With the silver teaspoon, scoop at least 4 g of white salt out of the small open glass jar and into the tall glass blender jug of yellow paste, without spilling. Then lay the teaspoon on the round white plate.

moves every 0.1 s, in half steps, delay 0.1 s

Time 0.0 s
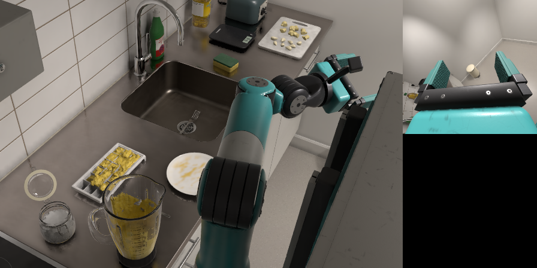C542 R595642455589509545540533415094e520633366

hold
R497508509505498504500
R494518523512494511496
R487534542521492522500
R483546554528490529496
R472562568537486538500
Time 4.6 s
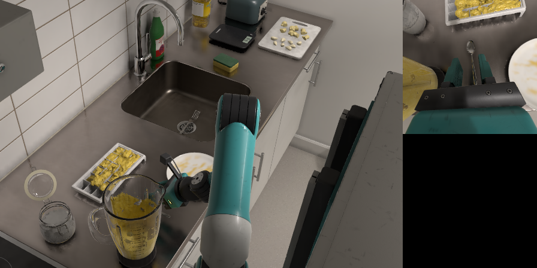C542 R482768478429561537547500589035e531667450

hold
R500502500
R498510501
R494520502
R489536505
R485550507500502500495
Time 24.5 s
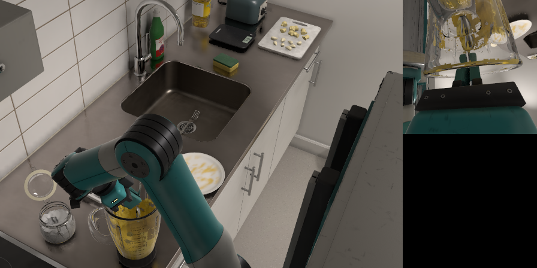C542 R473732442553582520465500594006e487641397

hold
hold
hold
hold
hold
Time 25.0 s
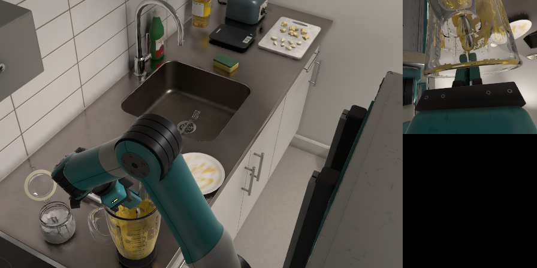C542 R473732442553582520465500594006e487641397

hold
hold
hold
hold
hold
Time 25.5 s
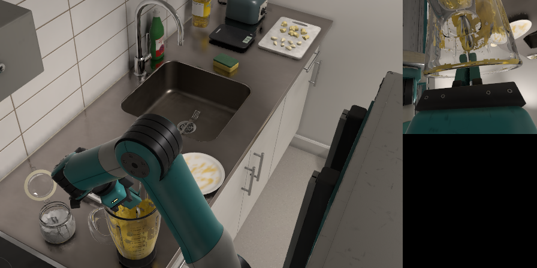C542 R473732442553582520465500594006e487641397

hold
hold
hold
hold
hold
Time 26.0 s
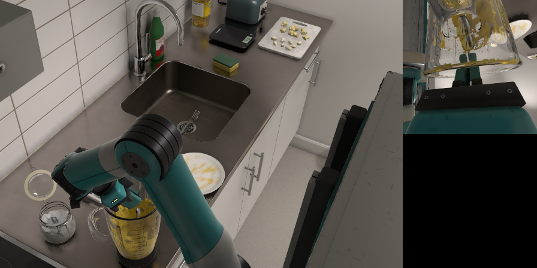C542 R473732442553582520465500594006e487641397

hold
hold
hold
hold
hold
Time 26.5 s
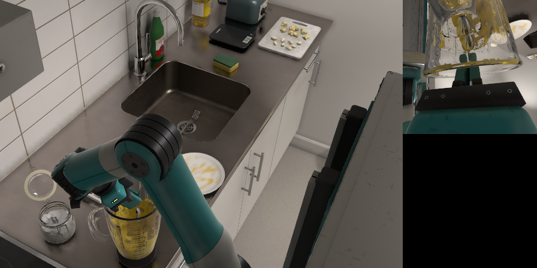C542 R473732442553582520465500594006e487641397

hold
hold
hold
hold
hold
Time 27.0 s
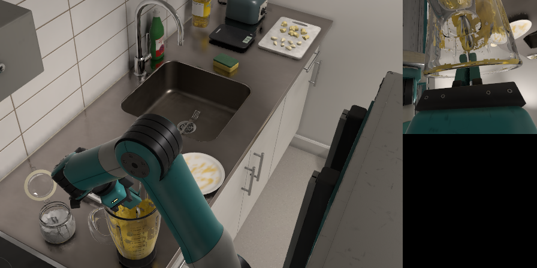C542 R473732442553582520465500594006e487641397

hold
hold
hold
hold
hold
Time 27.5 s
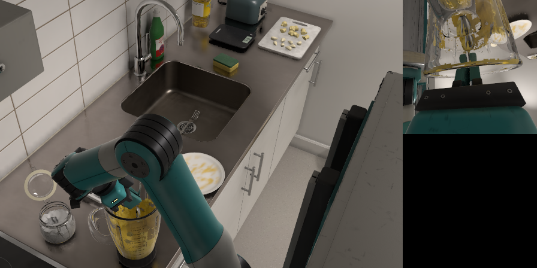C542 R473732442553582520465500594006e487641397

hold
hold
hold
hold
hold
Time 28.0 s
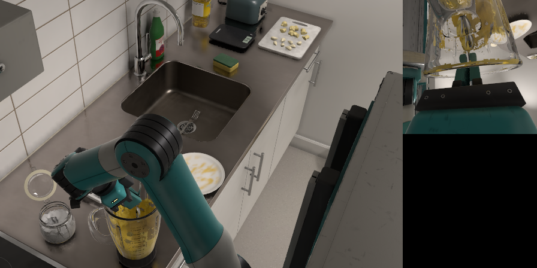C542 R473732442553582520465500594006e487641397

hold
hold
hold
R500486500497500507500
R503472501495502515500
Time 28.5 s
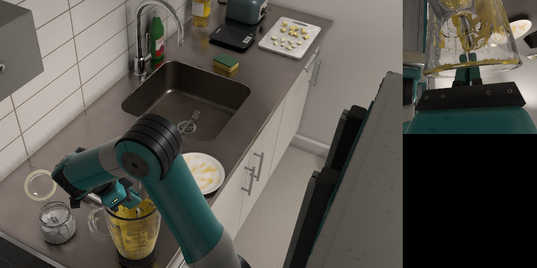C542 R473731442552583520465500594006e489641397

R508448502490506528500
R510430505487510539500
R519418507485512547500
R525416510485516550500
R535426513486518549500
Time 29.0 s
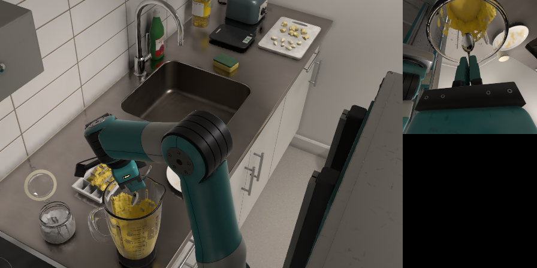C542 R476714443521598506473500596006e513633389

R536438519488520548500
R540458529492524546500
R542476542494530547500
R541498549497532543500
R542512558499534543500
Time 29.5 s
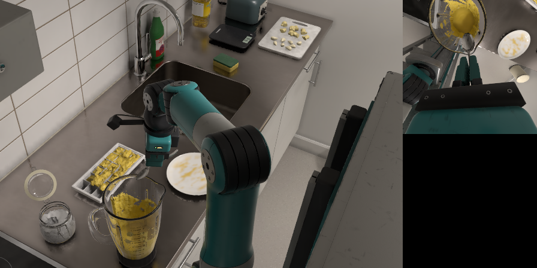C542 R488705453477597500500500600006e522632384

R542528566501534542500
R542542573504536540500
R541558578507534536500
R537566579508532531500
R534574583507530526500
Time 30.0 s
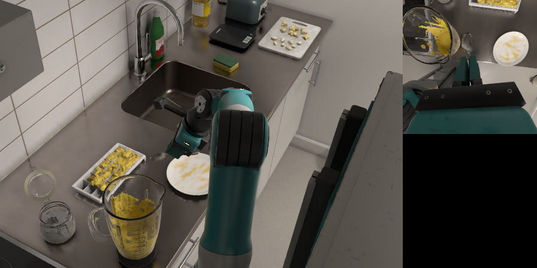C542 R497716471451586513527501596006e526634401

R531576582509526521500
R530580583508524516500
R527580578509522513500
R525582579509522513500
R524582577508520512500
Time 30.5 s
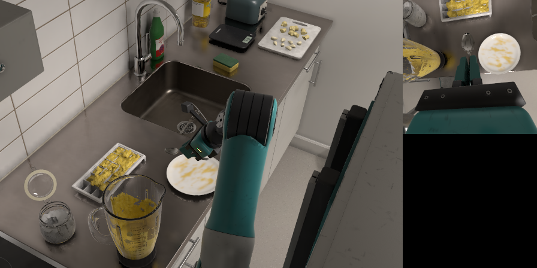C542 R505736492442576530547501588006e534645425

R523582573508518509500
R520582568508518509500
R518582565509516511500
R514582558509514511500
R511584547510512508500
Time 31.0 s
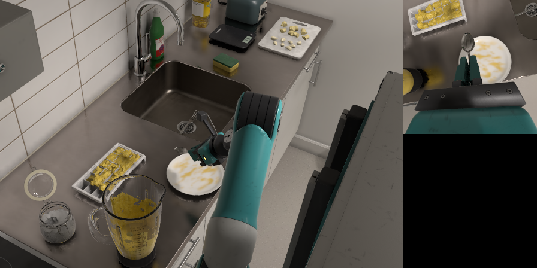C542 R510757509441567544560501580006e542663445

R507578533509510506500
R504562521506506506500
R501542513
R499520506503500501500
hold
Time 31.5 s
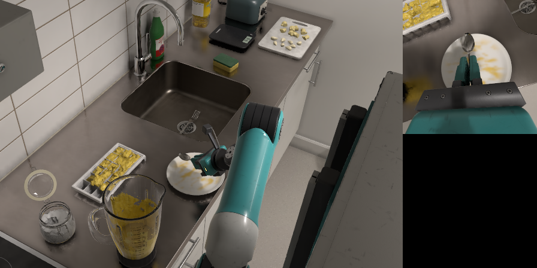C542 R511771515440562550564500577006e545675453

R499500498500500500500
hold
R500500500
hold
hold
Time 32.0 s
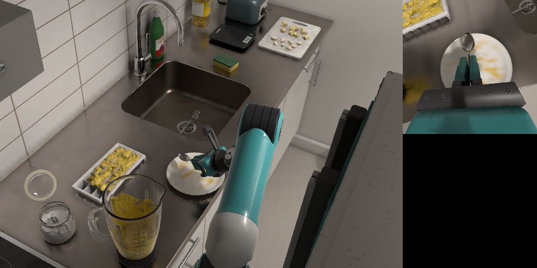C542 R511771514440562550564500576006e545676453

hold
hold
hold
hold
hold
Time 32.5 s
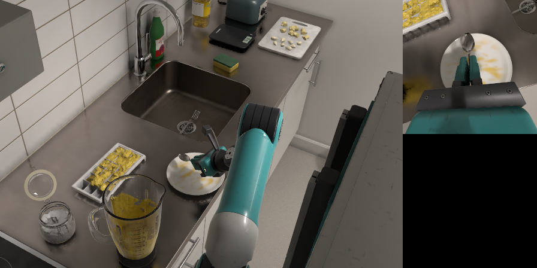C542 R511771514440562550564500577006e545676453

hold
hold
hold
hold
hold
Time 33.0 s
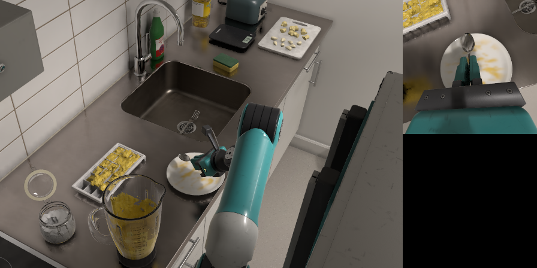C542 R511771514440562550564500577006e545676453

hold
hold
hold
hold
hold
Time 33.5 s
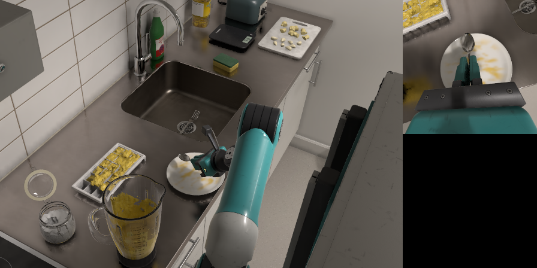C542 R511771514440562550564500577006e545676453

hold
R500510500
R500522500
R498538501
R498548501
